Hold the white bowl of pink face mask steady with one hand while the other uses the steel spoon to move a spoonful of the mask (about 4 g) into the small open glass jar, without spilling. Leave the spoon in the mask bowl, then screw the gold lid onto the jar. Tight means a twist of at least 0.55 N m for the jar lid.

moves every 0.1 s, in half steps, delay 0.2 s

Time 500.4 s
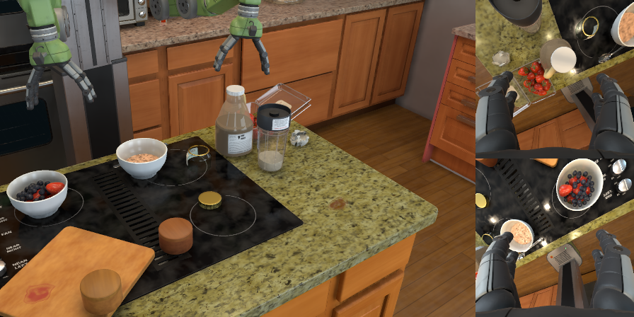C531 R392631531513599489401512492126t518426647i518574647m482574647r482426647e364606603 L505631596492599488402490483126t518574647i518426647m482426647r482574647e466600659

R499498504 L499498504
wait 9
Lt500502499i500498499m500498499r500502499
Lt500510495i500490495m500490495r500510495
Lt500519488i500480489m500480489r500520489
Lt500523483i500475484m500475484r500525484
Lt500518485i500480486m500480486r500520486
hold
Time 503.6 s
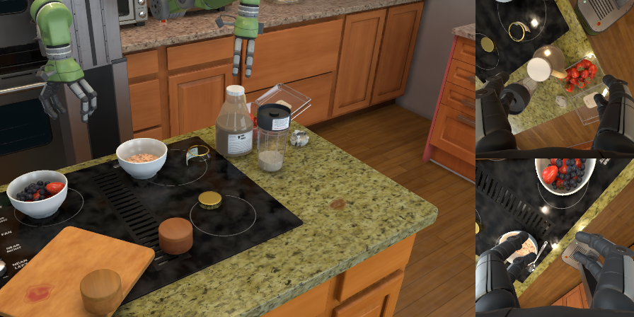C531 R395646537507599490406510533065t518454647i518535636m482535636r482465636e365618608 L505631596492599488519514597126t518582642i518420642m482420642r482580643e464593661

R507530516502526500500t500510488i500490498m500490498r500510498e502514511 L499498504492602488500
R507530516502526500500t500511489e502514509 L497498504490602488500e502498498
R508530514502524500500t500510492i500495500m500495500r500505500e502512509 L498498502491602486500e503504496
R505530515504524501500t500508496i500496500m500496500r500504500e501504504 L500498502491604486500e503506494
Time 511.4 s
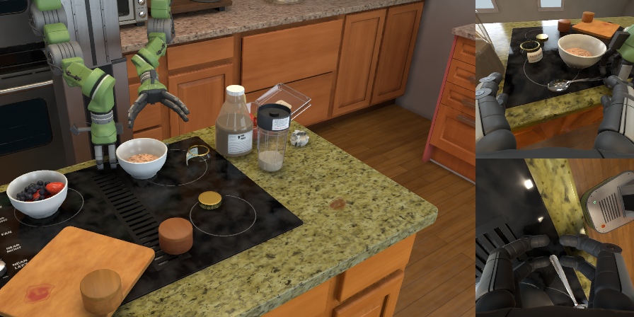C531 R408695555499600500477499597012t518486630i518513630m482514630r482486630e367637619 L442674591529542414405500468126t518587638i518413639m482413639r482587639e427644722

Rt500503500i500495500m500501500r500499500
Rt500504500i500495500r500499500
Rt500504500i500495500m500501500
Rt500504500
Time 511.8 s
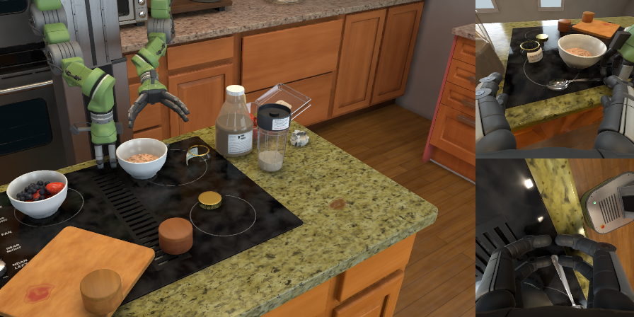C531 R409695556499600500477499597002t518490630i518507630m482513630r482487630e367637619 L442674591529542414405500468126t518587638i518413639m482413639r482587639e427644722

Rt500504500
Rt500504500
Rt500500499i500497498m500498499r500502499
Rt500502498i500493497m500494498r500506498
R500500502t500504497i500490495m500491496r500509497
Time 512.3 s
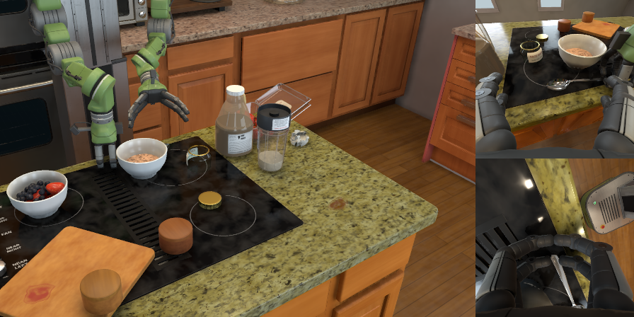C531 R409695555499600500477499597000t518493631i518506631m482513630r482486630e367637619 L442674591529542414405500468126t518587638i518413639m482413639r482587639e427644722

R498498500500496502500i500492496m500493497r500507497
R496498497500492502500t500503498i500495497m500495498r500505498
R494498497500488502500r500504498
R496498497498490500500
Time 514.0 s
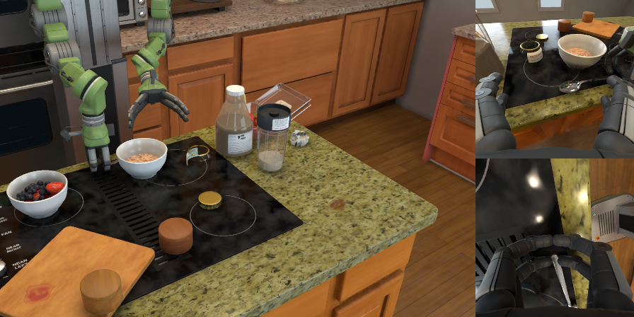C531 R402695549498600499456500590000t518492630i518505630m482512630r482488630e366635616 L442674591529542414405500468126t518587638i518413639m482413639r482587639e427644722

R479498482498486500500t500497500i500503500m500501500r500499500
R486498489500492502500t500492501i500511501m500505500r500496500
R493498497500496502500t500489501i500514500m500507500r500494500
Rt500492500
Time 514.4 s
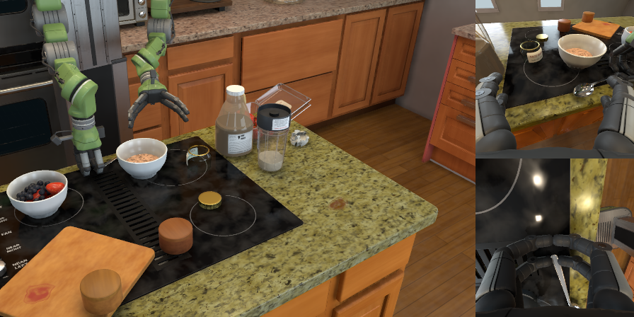C531 R397695544498600499446500584000t518490630i518506630m482512630r482488630e365635614 L442674591529542414405500468126t518587638i518413639m482413639r482587639e427644722

R501498504i500507500
R505498507500500498500i500502500
R512496511501500496500
R521496516503500496500t500501500
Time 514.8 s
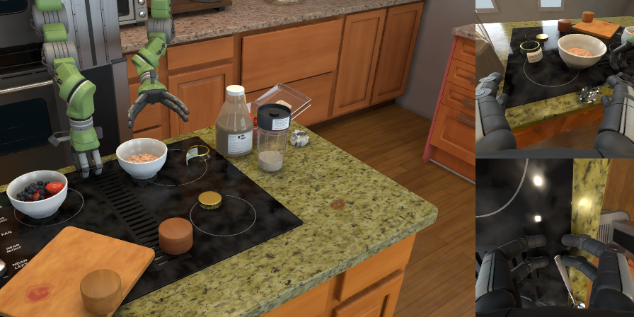C531 R397695544498600499445500583022t518481630i518519630m482518630r482482630e365635614 L442674591529542414405500468126t518587638i518413639m482413639r482587639e427644722

R529496520503500494500
R528496522503500494500
R523496519503500494500
R514496511
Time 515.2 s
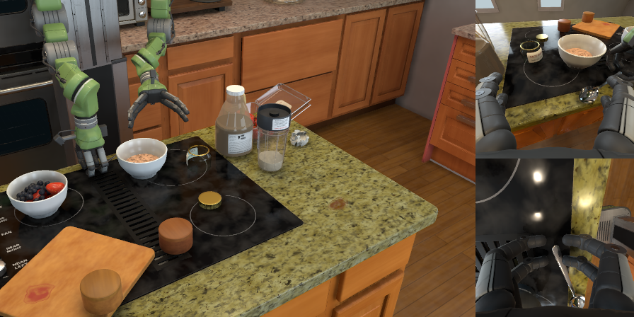C531 R402694547501600500444500583021t518482630i518519630m482519630r482482630e366635615 L442674591529542414405500468126t518587638i518413639m482413639r482587639e427644722

R507498505
hold
hold
R497496504
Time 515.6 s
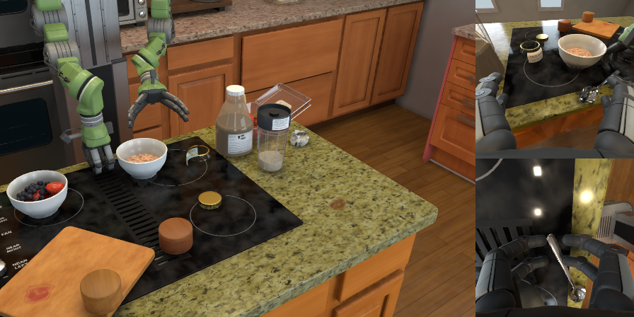C531 R405694549503600502445500583021t518482630i518519630m482519630r482482630e366635616 L442674591529542414405500468126t518587638i518413639m482413639r482587639e427644722

R497494504500498500500
R500494502502490498500
R500496500505482495500
R498500500505478495500
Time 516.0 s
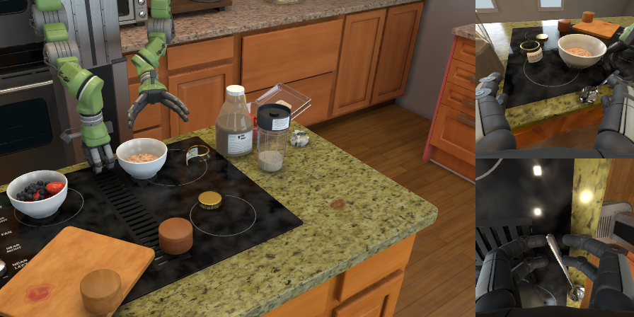C531 R405693549503600503442500581021t518482630i518519630m482519630r482482630e366634615 L442674591529542414405500468126t518587638i518413639m482413639r482587639e427644722

R496502499503478494500
hold
R500498502500496498500
hold
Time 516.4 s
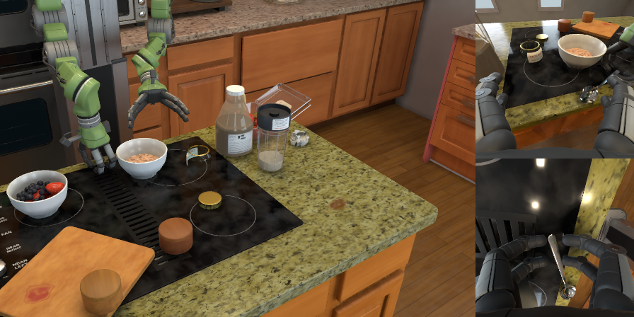C531 R405693549506600506431500573021t518482630i518519630m482519630r482482630e366634614 L442674591529542414405500468126t518587638i518413639m482413639r482587639e427644722

hold
R498504500498498502500
R498506500495496505500
R497504506495494505500
R494500511497494504500t500502500i500498500m500498500r500502500
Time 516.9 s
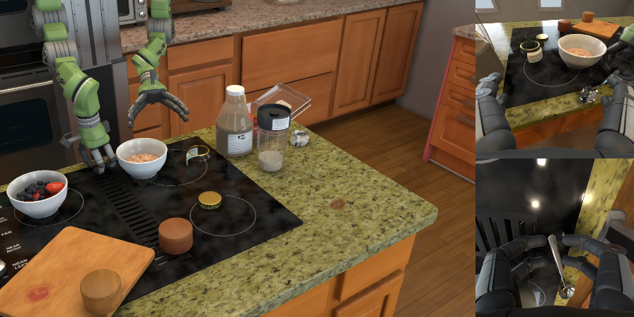C531 R404694549505600505430500572021t518482630i518519630m482519630r482482630e366634614 L442674591529542414405500468126t518587638i518413639m482413639r482587639e427644722

R493500513498496502500t500505500i500495500m500495500r500505500
R493500513498496502500
R496502509t500504500i500495500m500495500r500505500
R497502504t500503500i500495500m500495500r500505500
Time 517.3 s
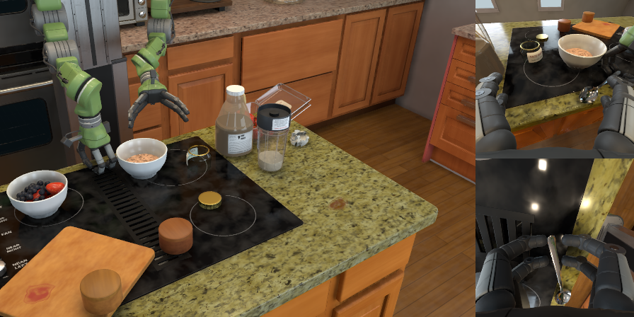C531 R404695550503600503428500569015t518485630i518516630m482516630r482484630e365635617 L442674591529542414405500468126t518587638i518413639m482413639r482587639e427644722

R500502500i500495500m500495500r500505500
Rt500498500i500496500m500501500r500505500
Rt500499500i500499500m500499500r500501500
Rt500501499i500497498m500496498r500503498
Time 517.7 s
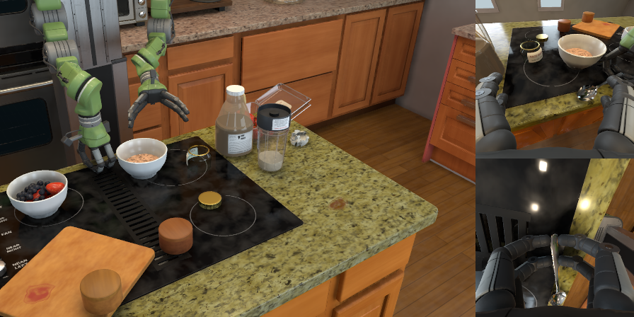C531 R403695551502600502427500568008t518488630i518511630m482512631r482489631e365635617 L442674591529542414405500468126t518587638i518413639m482413639r482587639e427644722

R499502504500498500500t500504498i500496498m500494497r500504497
hold
hold
R500496502502502502500t500502499
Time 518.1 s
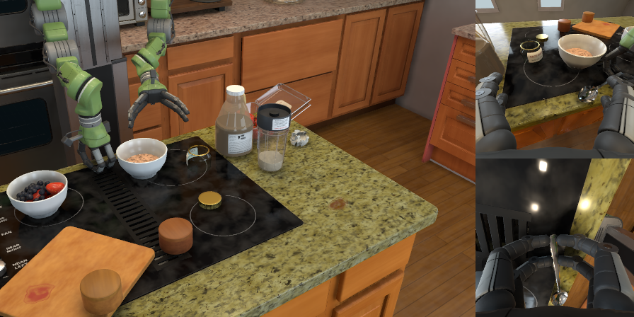C531 R403695551502600503426500568007t518487630i518511630m482511630r482490630e365635617 L442674591529542414405500468126t518587638i518413639m482413639r482587639e427644722

R500492500504506503500
R500490498507512507500
R501492496511518514500
R503492494515522517500
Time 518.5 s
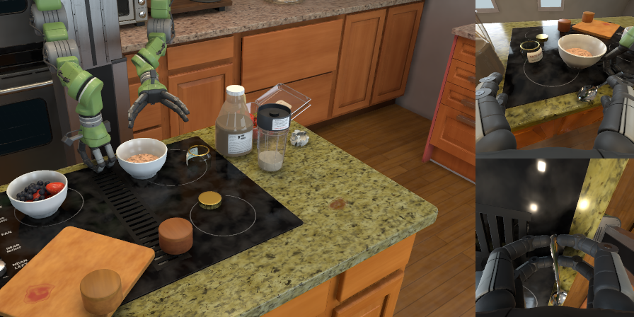C531 R403694551501600504429497570007t518488629i518511630m482511630r482490630e367633615 L442674591529542414405500468126t518587638i518413639m482413639r482587639e427644722

R501494494515524517500
R501496496513522517500
R501498496511518516500t500501500m500496498r500502499
R500500498506510511500t500501500i500499499m500499499r500501500
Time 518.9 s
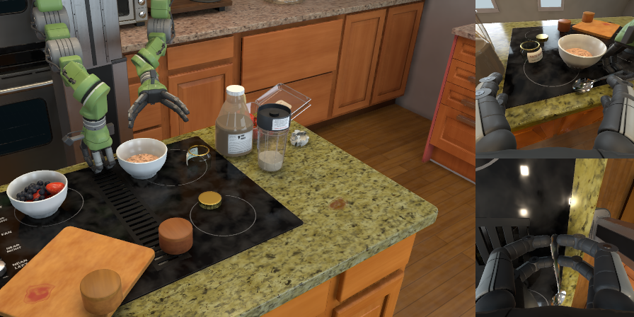C531 R403693550490598516442481579007t518488629i518511631m482511630r482491629e372629606 L442674591529542414405500468126t518587638i518413639m482413639r482587639e427644722

R500498500501504504500t500499500i500501500m500501500r500499500
Rt500498500i500503501r500498500
R499498504t500497500i500504501m500502500r500497500
R499500504495498495500t500496500i500505500m500504500r500496500
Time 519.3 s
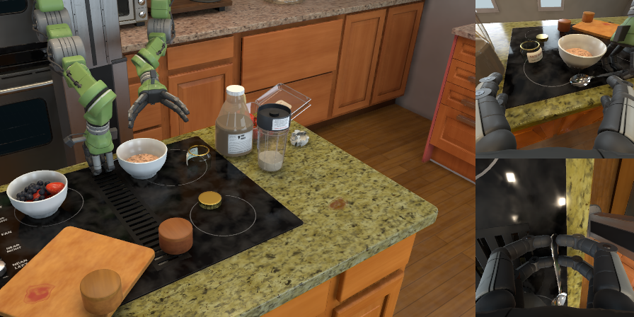C531 R404693549484597521449474582006t518488629i518510630m482512631r482490629e375627603 L442674591529542414405500468126t518587638i518413639m482413639r482587639e427644722

R499500504488498488500t500495501i500507500m500506500r500493501
R499500504481496480500i500505500
R499502506480494478500
R499500506481496482500
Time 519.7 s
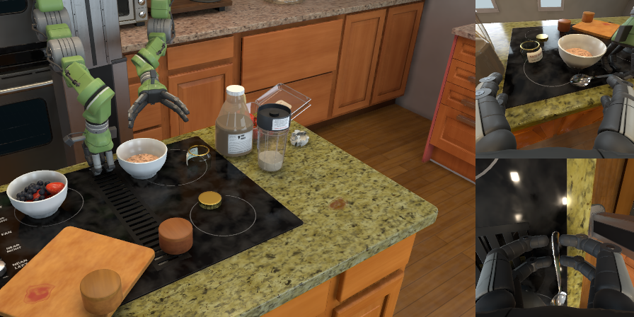C531 R404693549490598515447482583017t518483630i518516630m482516631r482485630e371631609 L442675591529542414405500468126t518587638i518413639m482413639r482587639e427644722

R499500504486498487500
R502500502491498492500r500499500
hold
hold
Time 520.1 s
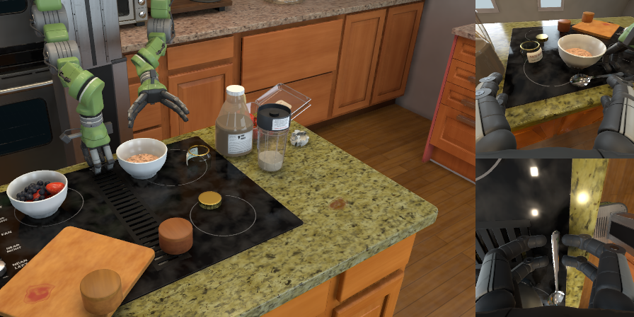C531 R404694549502600502443499582021t518481630i518518631m482518631r482482630e366635616 L442674591529542414405500468126t518587638i518413639m482413639r482587639e427644722

hold
R499498504489500492500
R498498508479502484500
R498498510477502481500
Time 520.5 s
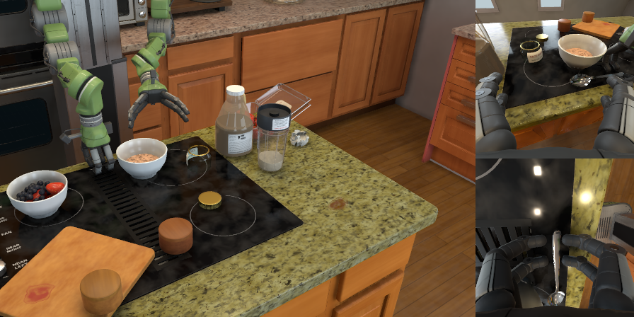C531 R404694549503600501443501582021t518481630i518518631m482518631r482482630e365636618 L443675591529542414405500468126t518587638i518413639m482413639r482587639e427644722

R498498508481500484500
R501498504488500489500
hold
hold
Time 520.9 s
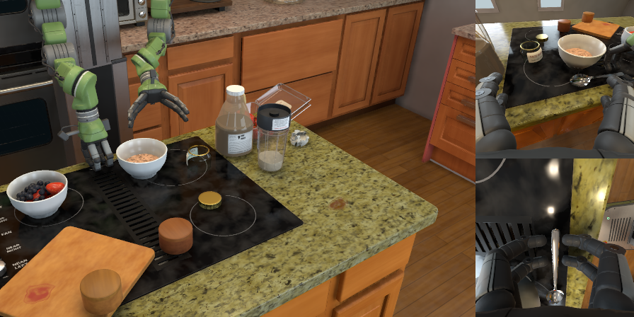C531 R405693550515598486445520581021t518481630i518518631m482518631r482482630e360641627 L442674591529542414405500468126t518587638i518413639m482413639r482587639e427644722

Rt500503500i500497500m500497500r500502500
Rt500505500i500495500m500495500r500505500
R498500502i500495500m500495500
Rt500504500i500495500m500495500r500505500
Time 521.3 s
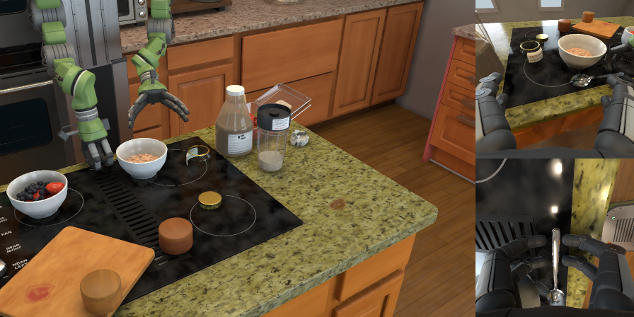C531 R405694550516598485445521581018t518483630i518517631m482517631r482482630e359641627 L443675591529542414405500468126t518587638i518413639m482413639r482587639e427644722

Ri500495500m500495500r500505500
Rt500503500i500495500m500495500r500505500
Rt500503500i500495500m500495500r500505500
Rt500504500i500495500m500498500r500499500
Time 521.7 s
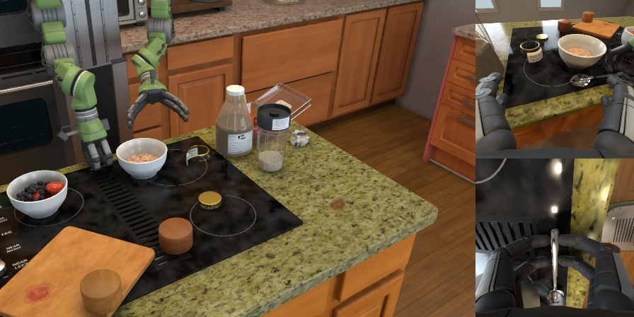C531 R405694550516598485445522581008t518488630i518511631m482511631r482488630e359641627 L442674591529542414405500468126t518587638i518413639m482413639r482587639e427644722

Ri500495500m500500499
Rt500504500m500500499r500500499
Rt500504501
R500500502t500504500
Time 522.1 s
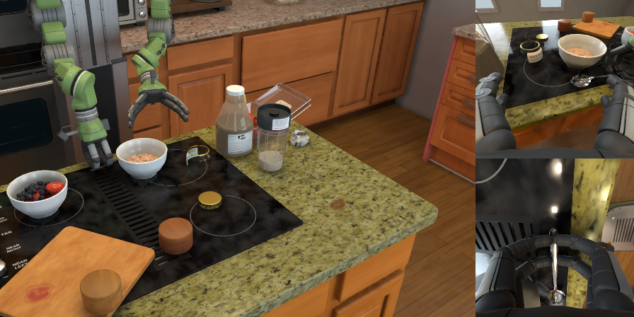C531 R405694550516598485445521581000t518491630i518506631m482510631r482488631e359641627 L442674591529542414405500468126t518587638i518413639m482413639r482587639e427644722

Rt500501498i500496497m500496498r500504498
R499502504t500503497i500493496m500493497r500507497
R499504504
Ri500493497
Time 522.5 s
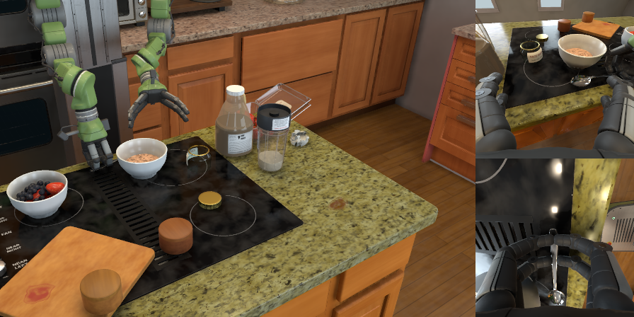C531 R405694550516598485445522581000t518493631i518505631m482510630r482488630e359641627 L442674591529542414405500468126t518587638i518413639m482413639r482587639e427644722

hold
hold
R500500502502500502500t500502498i500496497m500495498r500506497
R500498502505500505500t500497499i500503499m500501499r500501499
R500498500507500505500t500491501i500511500m500507500r500495500
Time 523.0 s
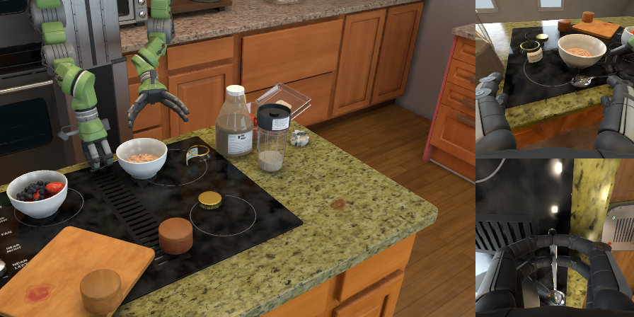C531 R405694550516598485445522581000t518493631i518504631m482509630r482488631e360641627 L442674591529542414405500468126t518587638i518413639m482413639r482587639e427644722

R500498500507500505500t500489502i500514500m500509500r500493500
R500498500513500509500t500492501
R500500500516500513500
R500500500516500513500t500499499
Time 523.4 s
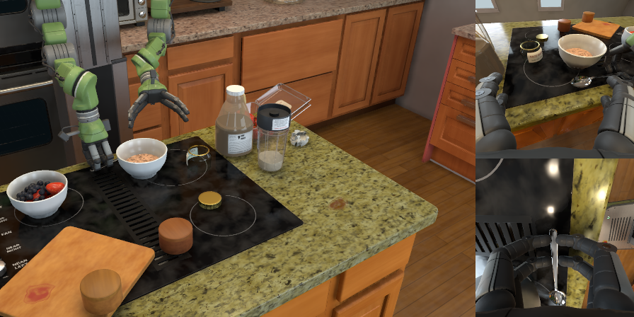C531 R405694550512599491445514582015t518483632i518514630m482516630r482484630e362639623 L442674591529542414405500468126t518587638i518413639m482413639r482587639e427644722

R500500500514500511500
hold
R499498504502500502500
R497498504
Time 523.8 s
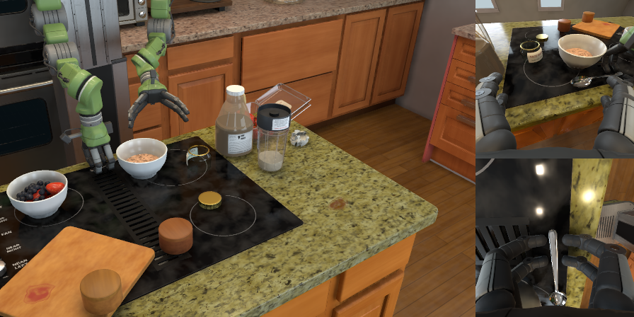C531 R405694550503600502444500583021t518481631i518519630m482518631r482482631e366636616 L443674591529542414405500468126t518587638i518413639m482413639r482587639e427644722

hold
hold
hold
hold
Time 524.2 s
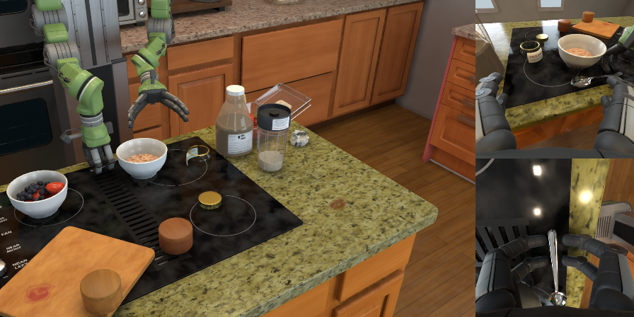C531 R404694550503600502444500583021t518481631i518519631m482518631r482482631e366636616 L442674591529542414405500468126t518587638i518413639m482413639r482587639e427644722

R500502500500498500500
R500504500500496500500
R500504502500496500500
R498502502500496500500
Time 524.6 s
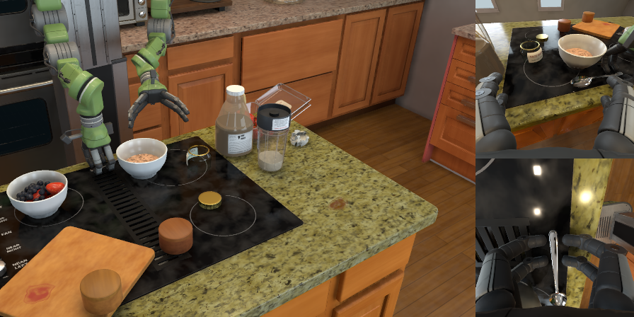C531 R405695550503600502443500582021t518482630i518519630m482518631r482482631e366636616 L442674591529542414405500468126t518587638i518413639m482413639r482587639e427644722

hold
R500502502
R500502502i500500501
hold
Rt500503501i500498501m500497500r500503500
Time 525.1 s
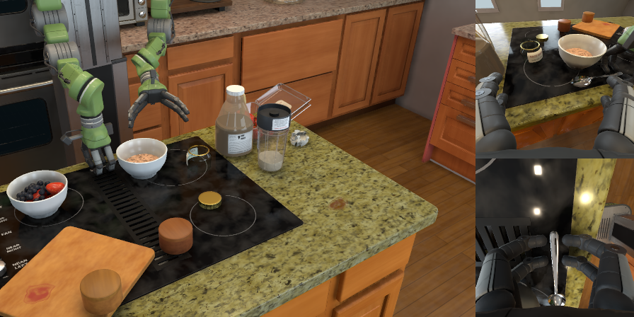C531 R405695550502600502441500581021t518482630i518518630m482518631r482482631e366636616 L442674591529542414405500468126t518587638i518413639m482413639r482587639e427644722

Rt500505501i500496501m500495500r500505500
R500504502i500495500
Rt500503500i500495500m500495500r500505500
Rt500502500i500495500m500495500r500505500
Rt500502501i500496501m500495500r500505500
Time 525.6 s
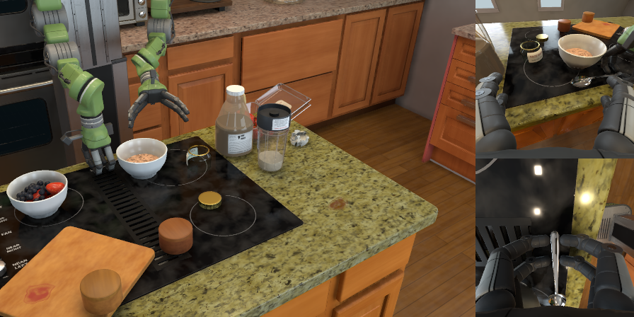C531 R405695549502600502441500581011t518487630i518514630m482514631r482486631e366636616 L442674591529542414405500468126t518587638i518413639m482413639r482587639e427644722

Rt500502501i500496501m500499500r500505500
Rt500499500i500499500m500498499r500502499
Rt500501498i500496497m500495496r500505496
Rm500494496
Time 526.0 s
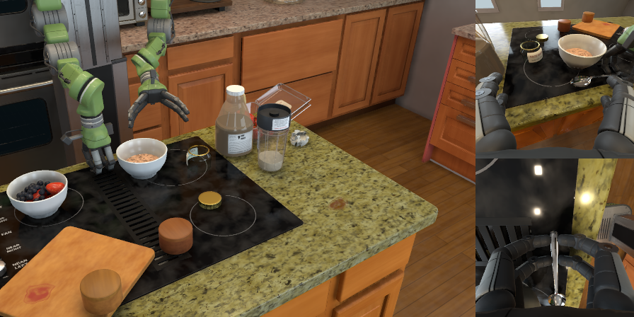C531 R405695549503600502441500581008t518488631i518511631m482512631r482489632e366636616 L442674591529542414405500468126t518587638i518413639m482413639r482587639e427644722

Rm500495497
Rr500504498
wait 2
R497500504
R495496503
R491490502
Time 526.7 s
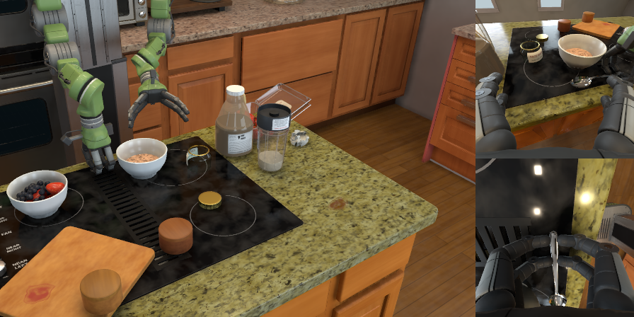C531 R405695550503600502441500581008t518487629i518511629m482511630r482489630e366636616 L442674591529542414405500468126t518587638i518413639m482413639r482587639e427644722

R487480502m500496499
R483470503t500502499
R481460504
R481452504m500498499 L496500497
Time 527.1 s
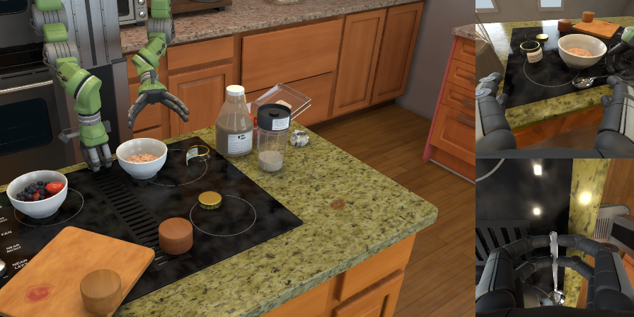C531 R402691550503600502441500581008t518487630i518511629m482510630r482489630e365635617 L442674591529542414405500468126t518587638i518413639m482413639r482587639e427644722

R485444503 L494502489
R489440502 L489506473
R494438499500500502500 L483510460
R500442490499500504500 L476514446
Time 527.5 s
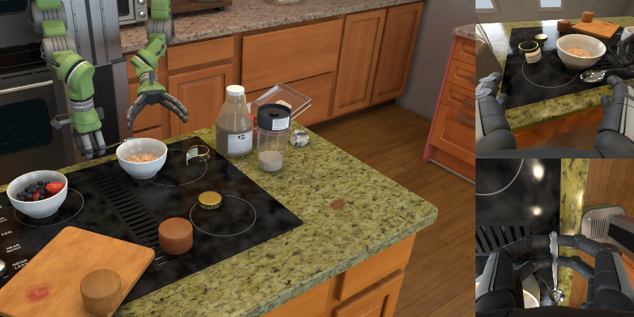C531 R399680550503600502441500581008t518487630i518511629m482510630r482489631e364630617 L441675588529542414405500468126t518587638i518413639m482413639r482587639e427645719

R504450478497498506500 L471516437
R509460465495498507500 L470518433
R513468456494496509500 L473516431500500500500
R516472448492496511500 L478516435
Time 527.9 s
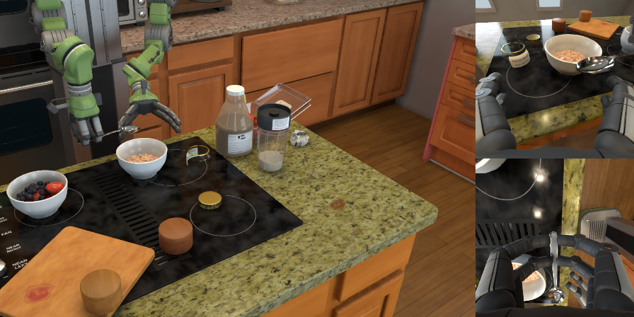C531 R400669545499600499441500580008t518487630i518511629m482510630r482489631e367624613 L436679574529542414405500468126t518587638i518413639m482413639r482587639e426648705

R517476446489496512500 L486512438
R520476451487496514500 L497508444
R523476458484494517500e534476472 L504506450
R527476465482494521500e536476481 L511502455
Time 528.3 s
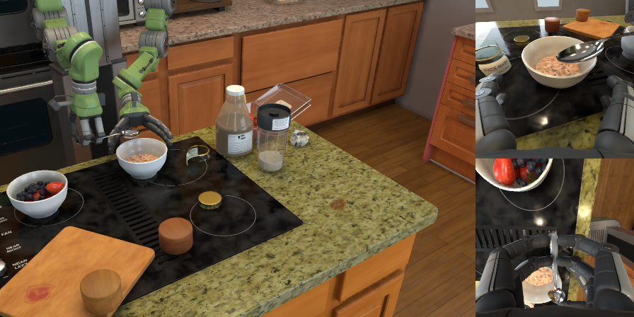C531 R403664533490599492438500579008t518487630i518511629m482510630r482489631e373619604 L433682560529542414405500468126t518587638i518413639m482413639r482587639e424648690

R530474471479494522500 L514500462t500499501i500504502m500504502r500497502
R531476477480496521500 L512500472t500493505i500510506m500510506r500491506
R526480483482496519500 L508498479t500490507i500513507m500513507r500488507
R516486489487498514500 L505498487t500489507i500512506m500512506r500488506
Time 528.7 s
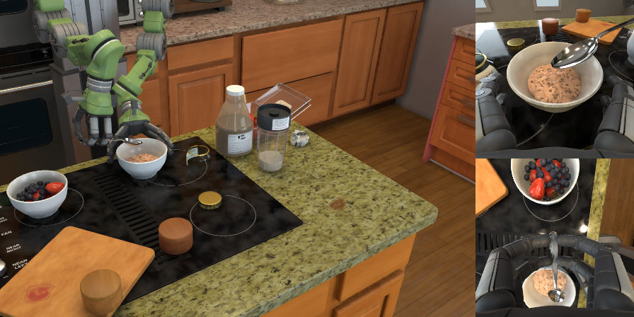C531 R409659525475594479435500576008t518487630i518511629m482510630r482489631e381615601 L435683551529542414405500468126t518585640i518416641m482416641r482585640e424646681

R511490494492498509500 L501498494t500490504i500511503m500511503r500488503
R504494499495498505500 L500498500t500504498i500498499m500510502r500489502
Lm500512501r500489501
R499498504 L500498502t500502499i500507503m500502501r500498501
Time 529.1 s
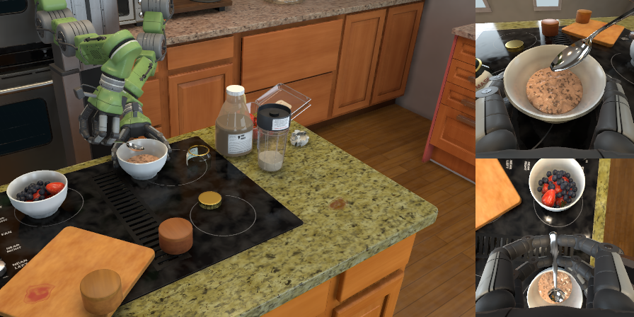C531 R412657523467590472434499575008t518487630i518511629m482510630r482489631e385614600 L436683549529542414405500468126t518576645i518425645m482431647r482569646e424646679

Lt500494502i500516505m500505502r500494502
Lt500491504i500519505m500506502r500492502
Lt500489504i500516502m500510501r500489501
Lt500490504i500513502
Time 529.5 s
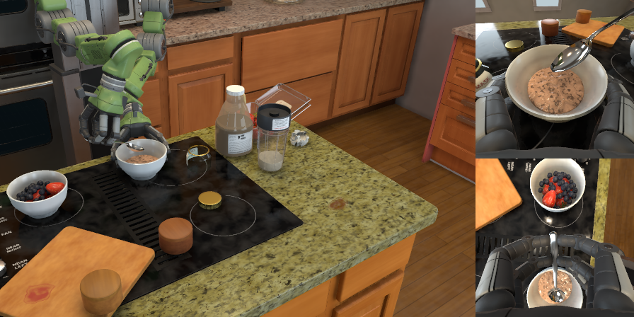C531 R411657523467590471434500575008t518487630i518511629m482510630r482489631e385614600 L436683548529542414405500468126t518578644i518429646m482437648r482562648e424646679

Lt500491504i500514503r500495501
R500498502498500500500 Li500516503r500497500
R500500500491500502500 Lt500493503i500516504
R498502498482498507500
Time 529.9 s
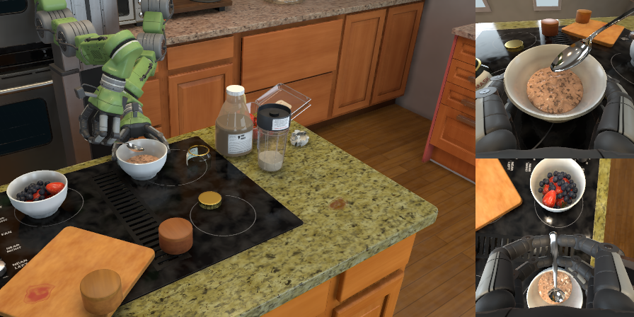C531 R411658522467590471434500575008t518487630i518511629m482510630r482489631e385614601 L436683548529542414405500468126t518577645i518428645m482443648r482559648e424646679

R500506500479498512500
R503512505480500517500i500496498m500499500r500505497
R505516507484500517500
R506520509487500516500
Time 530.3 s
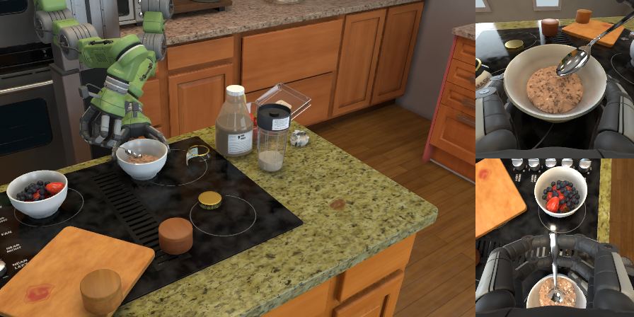C531 R411659522461582459433505574008t518487630i518511629m482510630r482489631e385619604 L436683548529542414405500468126t518577645i518428645m482442648r482559648e424646679

R508520510
R510520512500500500500
R511520514508498491500
R513522515513498484500
